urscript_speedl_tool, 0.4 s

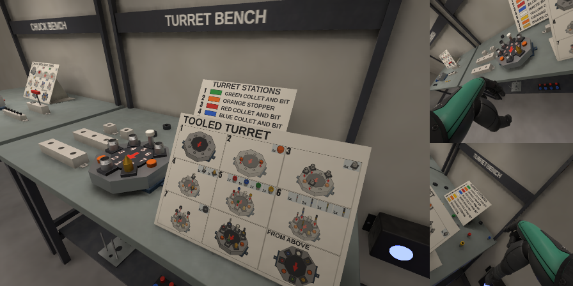R 395 104 282, -1 91 42, -1 -42 91, 72, tips 15 -12 123, 16 105 124, 6 44 74, -10 40 66, -21 39 60. L -412 236 260, 0 100 -1, 3 -1 -100, 43, tips 15 -17 125, 24 -76 125, 6 -76 125, -10 -41 66, -22 -39 59. Base. Head -1 15. Camera 440, 0 45 90, 100 0 0

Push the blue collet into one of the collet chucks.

speedl(in_tool([0.000, 0.000, 0.000, 0.00, 0.00, 0.00]), a=5) # right
rq_move(65) # right
set_thumb([0.000, 0.000, 0.000]) # right
set_index([0.000, 0.000, 0.000]) # right
set_middle([0.000, 0.000, 0.000]) # right
set_ring([0.000, 0.000, 0.000]) # right
set_little([0.000, 0.000, 0.000]) # right
speedl(in_tool([0.000, 0.000, 0.000, 0.00, 0.00, 0.00]), a=5) # left
rq_move(140) # left
set_thumb([0.000, 0.000, 0.000]) # left
set_index([0.000, 0.000, 0.000]) # left
set_middle([0.000, 0.000, 0.000]) # left
set_ring([0.000, 0.000, 0.000]) # left
set_little([0.000, 0.000, 0.000]) # left
set_base([-0.076, -0.179, 0.096])
set_head([0.00, 0.00])
